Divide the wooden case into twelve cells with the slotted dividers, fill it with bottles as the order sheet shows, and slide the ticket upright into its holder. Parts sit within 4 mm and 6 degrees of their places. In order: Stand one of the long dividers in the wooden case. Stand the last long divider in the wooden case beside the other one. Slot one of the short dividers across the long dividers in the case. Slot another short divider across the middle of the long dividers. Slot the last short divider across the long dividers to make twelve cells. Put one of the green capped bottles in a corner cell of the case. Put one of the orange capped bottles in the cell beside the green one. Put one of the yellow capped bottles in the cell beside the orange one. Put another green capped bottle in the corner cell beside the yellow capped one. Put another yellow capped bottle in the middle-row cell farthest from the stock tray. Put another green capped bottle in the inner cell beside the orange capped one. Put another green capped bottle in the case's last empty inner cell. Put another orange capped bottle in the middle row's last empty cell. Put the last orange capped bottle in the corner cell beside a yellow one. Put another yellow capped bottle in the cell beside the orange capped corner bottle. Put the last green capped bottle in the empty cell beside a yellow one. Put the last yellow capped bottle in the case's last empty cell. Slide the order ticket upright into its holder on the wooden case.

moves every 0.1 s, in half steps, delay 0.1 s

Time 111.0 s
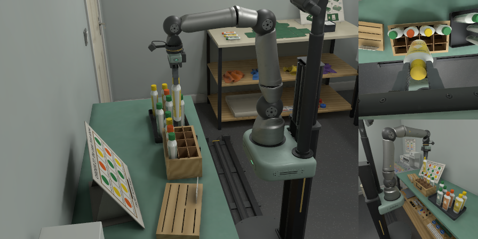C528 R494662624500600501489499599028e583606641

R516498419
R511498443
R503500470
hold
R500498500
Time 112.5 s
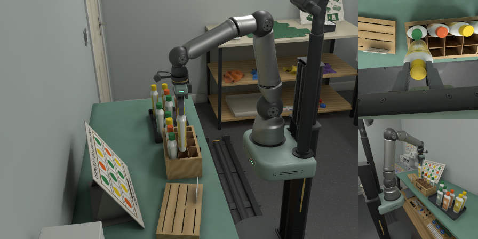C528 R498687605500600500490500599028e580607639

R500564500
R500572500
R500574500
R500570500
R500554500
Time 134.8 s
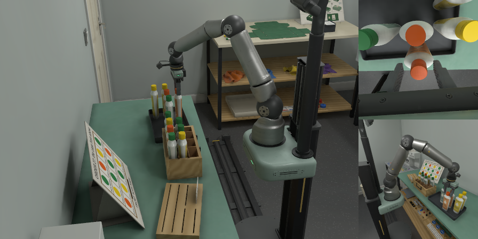C528 R493716723500600500482500598054e557619672

R500498500500500500460
R499500502500500500490
R500500500500500500490
R500500500500500500490
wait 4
R500480500
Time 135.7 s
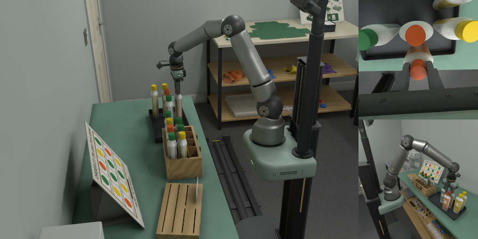C528 R493716723500600500482500598028e557619672

R500458500
R500432500
R500412500
R500400500
R500400500
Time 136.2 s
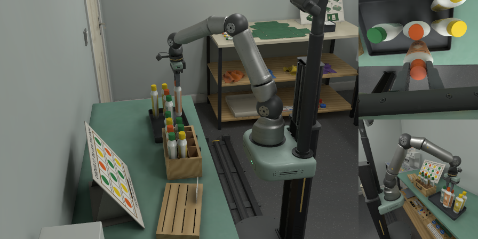C528 R493702723500600500482500598028e561616670

R500404490500502500500
R498406476
R499414454502502501500
R500426437502504501500
R501440423500504500500
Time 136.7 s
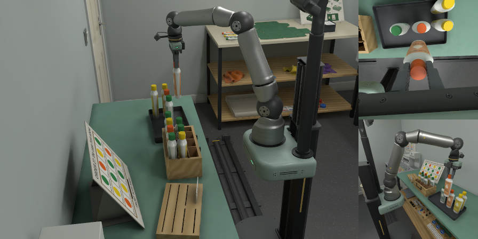C528 R493677718500600500484500599028e566613664

R498454413
R498466406500502500500
R499472404500502500500
R499478404498502499500
R499482402498504499500
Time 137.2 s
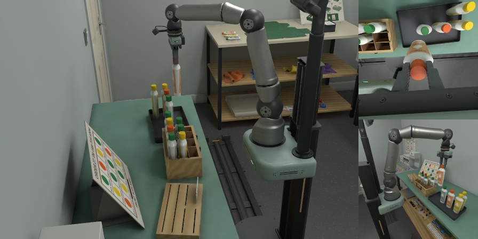C528 R493665694500600501487499599028e575609654

R500488400
R500490400500502500500
R499494402500502500500
R500496407500502500500
R500498427
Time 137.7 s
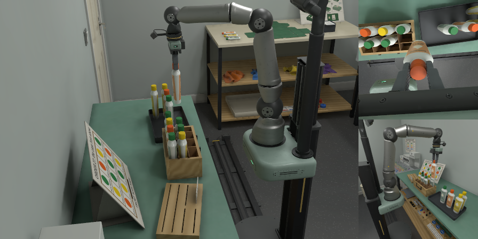C528 R493662666500600501489499599028e581607647

R499498449
R499498474
R500498493500502500500
hold
R500500500
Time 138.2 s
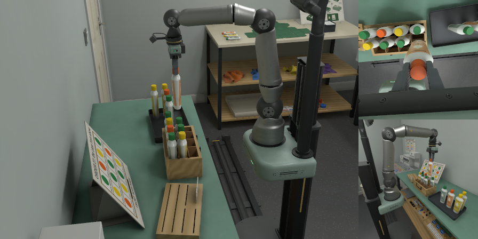C528 R493661654500600501490499600028e583607645

R500502500
R500518500499498502500
R500542500
R500568500497498500500
R500586500
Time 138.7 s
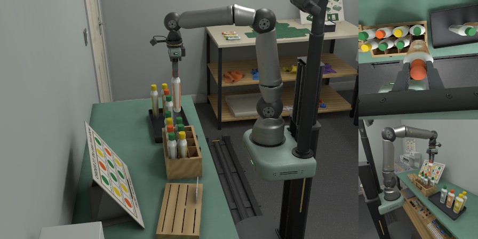C528 R493666654499600500490500599028e583606645

R500590500
R501582498
R501570498
R500560500
R500564500
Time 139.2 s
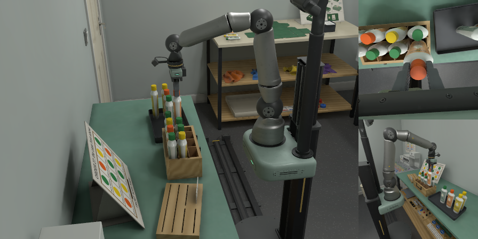C528 R493689654499600499489501599028e580607646

R500572500
R502576501
R502570501
R500554500
R500536500
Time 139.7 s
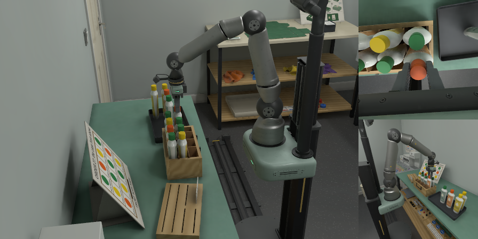C528 R493709654499600499489501599028e573608647

R500518500
hold
hold
R500500500500500500526
hold
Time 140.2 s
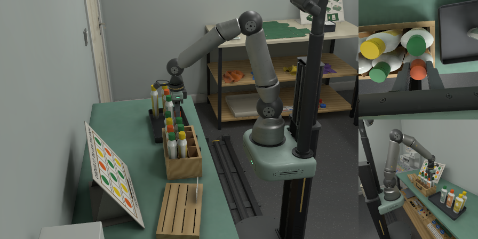C528 R493714654500600499489501599028e571609648

hold
hold
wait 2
R500476500
R501452506
R500452537
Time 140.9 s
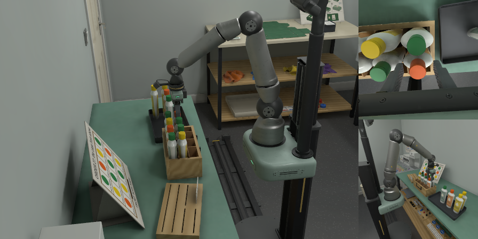C528 R493712654500600499489501599054e572609648

R496468572500498500500
R493486592
R493496595501498498500
R491502598501498498500
R488502599502498501500e474512538
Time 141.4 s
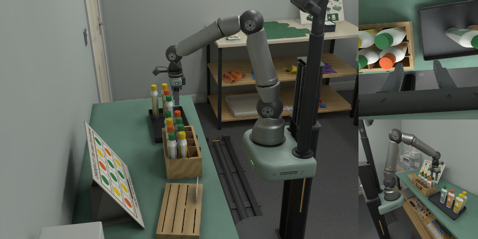C528 R492705673500600499488501599054e572609651

R484502598502498501500
R479502597500498500500
R473504592500496500500
R470504593
R469502592503498500500
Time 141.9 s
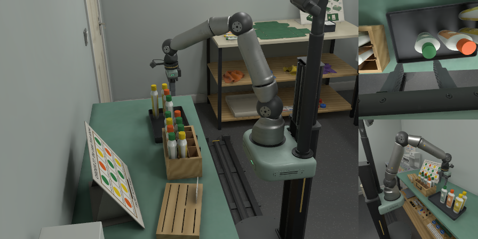C528 R487705700500600499485501599054e562614662

R468502586
R475502569
R484502548
R492500524
R497500508
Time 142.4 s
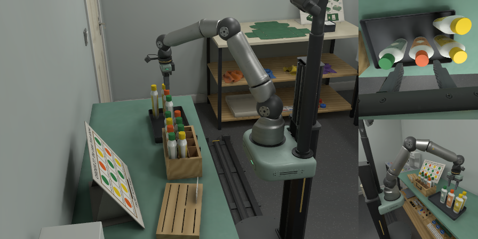C528 R479706720500600500484500599054e552621673

R500500500
R500500500500498500500
hold
hold
R500520497
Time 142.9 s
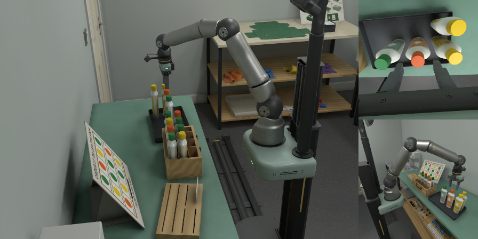C528 R479706721500600500483500599054e552622674

R500542497
R498548499
R500542500
R500524500
R500508500
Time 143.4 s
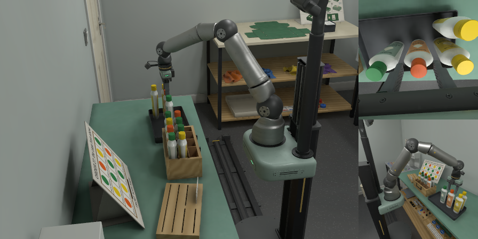C528 R479716721500600500483500599054e550624675

hold
R500500500499498502460
R500500500499498502460
R500500500500500500461
hold
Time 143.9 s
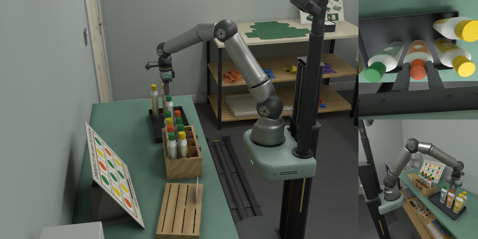C528 R479716721499600500483500598028e550624675

hold
hold
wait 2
R500480500
R500458500
R500430500
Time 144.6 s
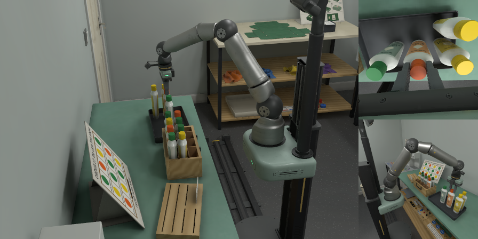C528 R479713721500600500483500599028e550624675

R500412500
R500400500
R500400500
R500400500
R501402498500502500500
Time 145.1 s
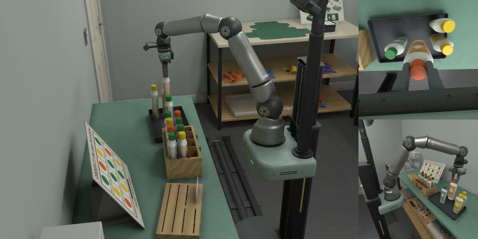C528 R479688721500600500483500599028e554620672

R501402488
R502404474
R501418448502502501500
R501436426
R500458407500502500500
